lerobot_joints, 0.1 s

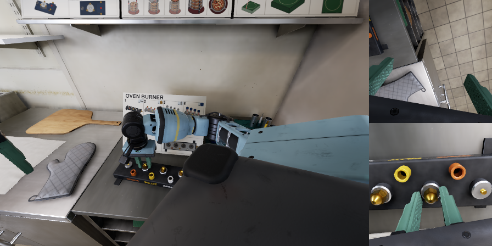R joints 73 48 -57 108 71 -102 107, 457 -264 66, -1 0 -100, 83 56 0, 28. L joints 142 16 -100 90 -57 91 -108, 431 31 340, 0 0 -100, 0 100 0, 110. Torso joints 473. Base. Head -55 36. Camera 118 -72 539, 46 -66 -59, -82 -57 0
{"right_j1.pos": 73.0, "right_j2.pos": 47.9, "right_j3.pos": -56.9, "right_j4.pos": 107.7, "right_j5.pos": 70.6, "right_j6.pos": -102.2, "right_j7.pos": 107.0, "right_grip.pos": 25, "left_j1.pos": 142.2, "left_j2.pos": 15.9, "left_j3.pos": -99.5, "left_j4.pos": 90.1, "left_j5.pos": -56.9, "left_j6.pos": 90.9, "left_j7.pos": -108.3, "left_grip.pos": 100, "t1.pos": 473.3, "forward.pos": 0.0, "left.pos": 0.0, "turn_left.pos": 0.0, "pan.pos": -55.0, "tilt.pos": 36.0}

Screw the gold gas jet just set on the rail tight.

{"right_j1.pos": 74.6, "right_j2.pos": 48.5, "right_j3.pos": -59.0, "right_j4.pos": 107.7, "right_j5.pos": 71.4, "right_j6.pos": -101.2, "right_j7.pos": 81.0, "right_grip.pos": 25, "left_j1.pos": 142.2, "left_j2.pos": 15.9, "left_j3.pos": -99.5, "left_j4.pos": 90.1, "left_j5.pos": -56.9, "left_j6.pos": 90.9, "left_j7.pos": -108.3, "left_grip.pos": 100, "t1.pos": 473.3, "forward.pos": 0.0, "left.pos": -0.1, "turn_left.pos": 0.0, "pan.pos": -54.9, "tilt.pos": 36.0}
